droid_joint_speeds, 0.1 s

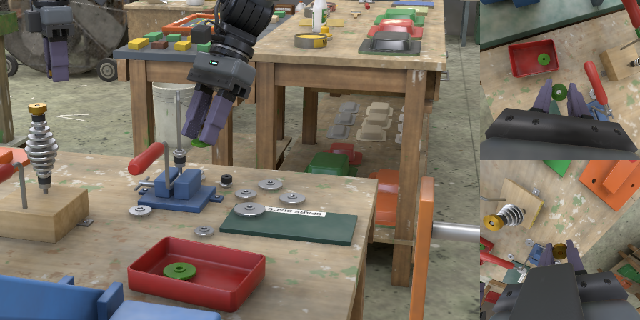R joints 102 62 -125 127 -67 -9 -161, 346 -303 233, 0 0 -100, -73 -68 0, 27. L joints 67 27 -93 103 -52 -41 -62, 492 14 185, 43 -25 -87, -50 -87 0, 32. Torso joints 628. Base. Camera 1508 345 513, -91 -24 -33, -25 97 0

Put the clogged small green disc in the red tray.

[0.00, 0.00, 0.00, 0.00, 0.00, 0.00, 0.00, 1.00, -0.11, -0.04, -0.08, -0.71, 0.49, 0.27, -0.39, 1.00, 0.001, 0.000, 0.000, 0.00]
